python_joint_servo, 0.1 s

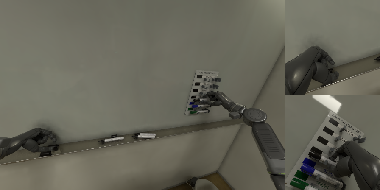R joints 52 60 11 73 97 -39 -37, 643 -587 1024, 86 14 -49, 50 -1 87, 2, tips 15 35 124, 16 60 125, 6 44 63, -10 42 56, -22 42 51. L joints 55 46 -19 104 60 -61 35, 636 238 856, 26 -51 -82, -95 -2 -30, 12, tips 15 -28 124, 15 -66 125, 6 -44 74, -10 -41 66, -22 -39 59. Torso joints 124. Base. Head -17 6. Camera 224 -28 1233, 89 -29 -35, -28 -96 8
right.servo_j([0.908, 1.043, 0.192, 1.275, 1.691, -0.689, -0.653])
right.gripper.move(0.002)
right.move_thumb(0.015, 0.035, 0.124)
right.move_index(0.016, 0.060, 0.125)
right.move_middle(0.006, 0.044, 0.063)
right.move_ring(-0.010, 0.042, 0.056)
right.move_little(-0.022, 0.042, 0.051)
left.servo_j([0.966, 0.810, -0.336, 1.814, 1.044, -1.064, 0.619])
left.gripper.move(0.012)
left.move_thumb(0.015, -0.028, 0.124)
left.move_index(0.015, -0.066, 0.125)
left.move_middle(0.006, -0.044, 0.074)
left.move_ring(-0.010, -0.041, 0.066)
left.move_little(-0.022, -0.039, 0.059)
torso.move(0.124)
base.move(0.000, 0.000, 0.000)
head.move(-0.300, 0.101)

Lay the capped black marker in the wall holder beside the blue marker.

right.servo_j([0.913, 1.042, 0.193, 1.268, 1.694, -0.694, -0.659])
right.gripper.move(0.000)
right.move_thumb(0.016, 0.045, 0.120)
right.move_index(0.018, 0.048, 0.121)
right.move_little(-0.021, 0.042, 0.052)
left.gripper.move(0.013)
left.move_thumb(0.015, -0.027, 0.125)
left.move_middle(0.006, -0.044, 0.075)
left.move_ring(-0.010, -0.041, 0.067)
left.move_little(-0.021, -0.039, 0.060)
